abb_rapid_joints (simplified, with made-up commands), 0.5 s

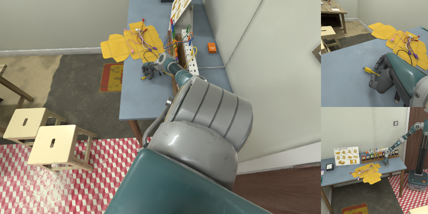R joints 5 40 18 45 76 -42 -29, 449 -573 808, 16 31 -94, 89 -46 0, 8, tips 18 31 106, 18 63 108, 7 44 74, -10 40 66, -22 39 59. Torso joints 862. Base. Head -63 62. Camera 82 -64 1564, 21 -41 -88, -89 -46 0
MoveAbsJ [5.5,40.2,18.0,45.0,76.2,-42.5,-29.4], v10, fine, tool0;
g_MoveTo 7.7;
Set_thumb [17.5,30.7,106.3];
Set_index [18.0,62.9,107.6];
Set_middle [6.6,43.8,74.3];
Set_ring [-9.8,40.2,66.1];
Set_little [-21.5,39.0,59.4];
Set_torso [861.7];
Set_base [0.0,0.0,0.0];
Set_head [-62.9,62.0];

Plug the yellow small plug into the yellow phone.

MoveAbsJ [8.6,39.1,17.9,39.5,77.1,-41.1,-34.2], v50, fine, tool0;
g_MoveTo 3.1;
Set_thumb [17.0,34.9,106.7];
Set_index [18.0,57.8,108.5];
Set_middle [6.5,43.9,74.5];
Set_ring [-9.9,40.4,65.5];
Set_little [-21.5,39.4,59.2];
Set_base [-0.1,-0.1,0.0];
